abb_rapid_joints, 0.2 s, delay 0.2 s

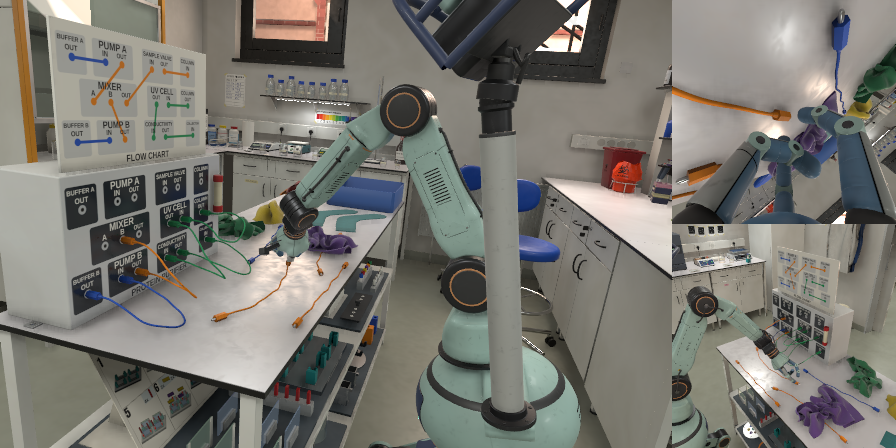R joints 6 11 120 -74 35 119, 462 -191 28, 32 -60 -73, 34 -65 68, 38, tips 0 28 101, 23 13 146, -23 13 147. Torso joints 145. Base. Camera 10 928 455, 27 -93 -25, -95 -29 8
MoveAbsJ [5.8,11.1,119.6,-73.9,35.1,119.4], vmax, fine, tool0;
g_MoveTo 37.9;
Set_thumb [0.0,28.3,101.0];
Set_index [22.8,13.5,146.5];
Set_middle [-22.7,12.9,146.8];
Set_torso [144.9];
Set_base [0.0,0.0,0.0];

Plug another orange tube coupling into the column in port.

MoveAbsJ [5.4,14.0,119.6,-76.6,35.2,123.3], vmax, fine, tool0;
g_MoveTo 38.2;
Set_thumb [0.0,28.2,101.3];
Set_index [22.9,13.5,146.4];
Set_middle [-22.8,12.9,146.8];
